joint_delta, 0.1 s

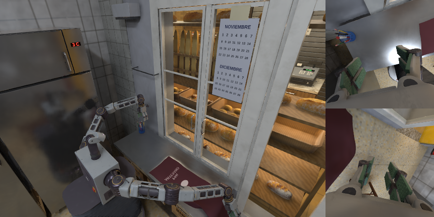R joints 93 59 -123 36 -93 62 -13, 583 -860 648, 0 -50 -87, -4 -87 50, 41. L joints 124 35 -112 67 116 -100 29, 660 269 973, 0 0 -100, 0 -100 0, 90. Torso joints 89. Camera -208 -1002 1944, 59 64 -50, 72 -69 -4

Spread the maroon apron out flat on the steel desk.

R575538488590451546537509 L500501500501500500500500
